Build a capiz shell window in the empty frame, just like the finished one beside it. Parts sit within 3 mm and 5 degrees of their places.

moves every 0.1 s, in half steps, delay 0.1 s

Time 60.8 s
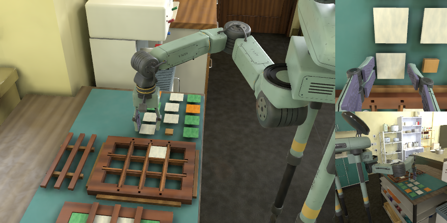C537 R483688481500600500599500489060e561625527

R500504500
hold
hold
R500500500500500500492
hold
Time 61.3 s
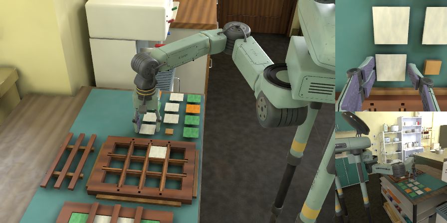C537 R483690481500600500599500489060e560626527

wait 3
R500500500500500500497
hold
hold
R500492500
R500484500
R500478500
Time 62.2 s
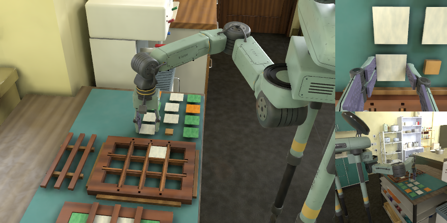C537 R483688481500600500599500489054e561625527

R498474496
R496474482
R494476462
R489486434
R485496414
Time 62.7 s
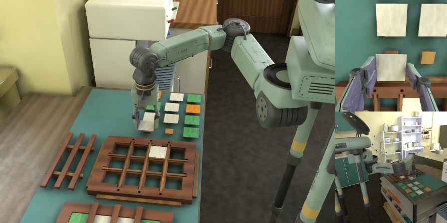C537 R482683477500600500599500489054e558622526

R483502402
R485506404
R489508424
R492508452
R496508474
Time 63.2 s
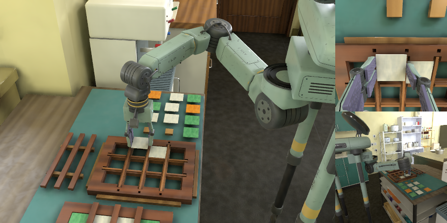C537 R478683453500600500599500489054e539620518

R498506490
hold
hold
R500504500
R500508500
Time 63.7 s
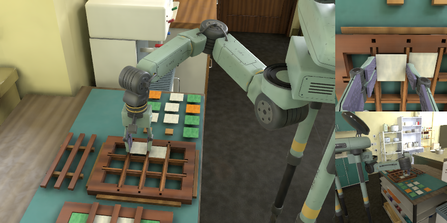C537 R478684451500600500599500489054e538620518

R500508500
R500504500
R500502498
hold
R500500500
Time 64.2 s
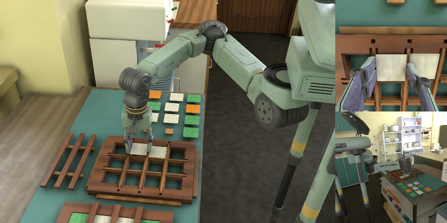C537 R478686450500600500599500489054e538621518

hold
R500500500500500500506
hold
hold
hold
hold
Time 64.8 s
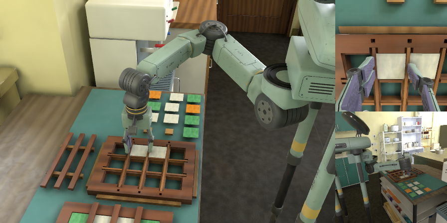C537 R478686450500600500599500489060e538621518

hold
R500496500
R500490502
R502486512
R504484526
R508486552
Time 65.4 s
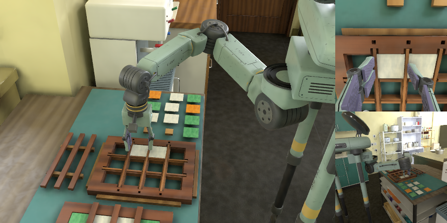C537 R478684452500600500599500489060e539620518

R511490578
R515496598
R515498608e576516531
R515500608
R515502608
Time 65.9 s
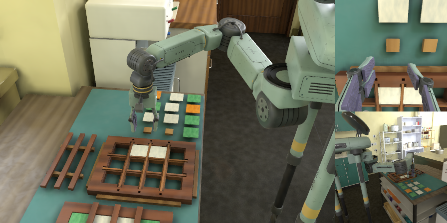C537 R482682478500600499599500489060e559623526

R515506602
R513510590
R509512564
R506512536
R502510516
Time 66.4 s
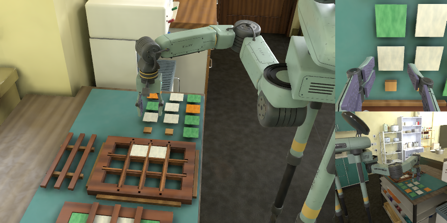C537 R485684498500600499599500489060e569625529

R500508506
hold
hold
hold
R500506500
R500514500
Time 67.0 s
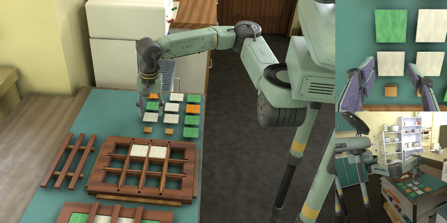C537 R485685499500600500599500489060e570626529

R500518500
R500516500
R500512500
R500508500
hold
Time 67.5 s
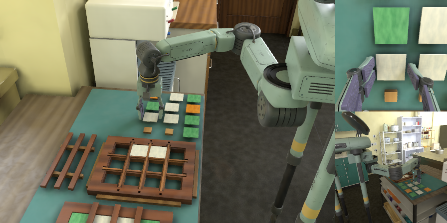C537 R485689499500600500599500489060e570628529

hold
R500500500500500500492
hold
hold
hold
hold
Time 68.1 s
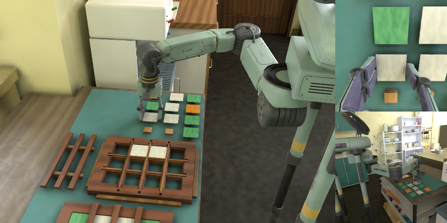C537 R485689499500600500599500489054e570628529

hold
R500494500500500500497
R500486500
R500476500
R498472496
R494474484
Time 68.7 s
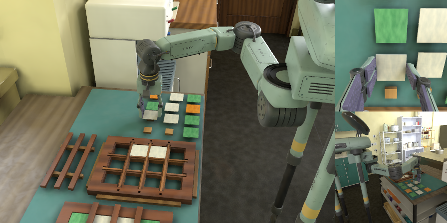C537 R485686499500600500599500489054e570626529

R486478466
R477486440
R467494418
R461500400
R459502396
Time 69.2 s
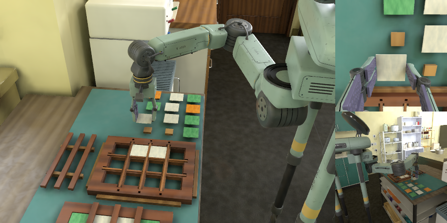C537 R479682485500600500599500489054e561623527

R459500392
R459500394
R461500396
R461500396
R461502402
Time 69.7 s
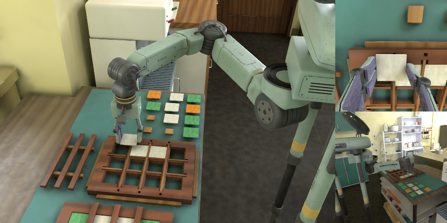C537 R467682453501600500599500489054e533620515

R465504410
R473508430
R482508454
R490508476
R496506492
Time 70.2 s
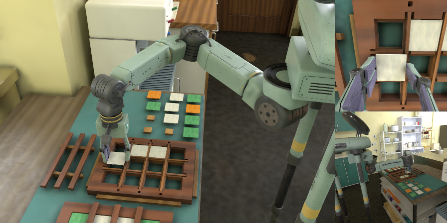C537 R461684437500600500599500489054e521621505

hold
hold
hold
R500504500
R500508500
R502508500
